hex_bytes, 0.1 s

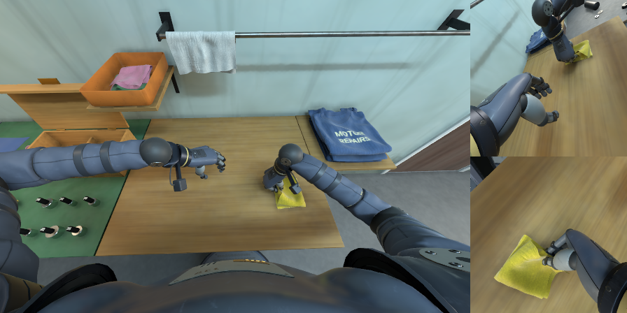R 186 618 273, 52 85 2, -85 52 -5, 0, tips 14 40 126, 21 53 126, 3 51 127, -13 47 122, -28 49 109. L -80 492 281, 9 100 5, -87 10 -48, 44, tips 15 -18 124, 21 -76 126, 4 -76 126, -13 -77 122, -28 -78 109. Base. Head -3 54. Camera 1454, 0 81 58, 100 0 0

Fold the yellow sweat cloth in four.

80580E80780B801789FEE8008008008008008008008008008008008008008008008008008008008008008C5800800800800800800800800800800800800800800800800800800800800
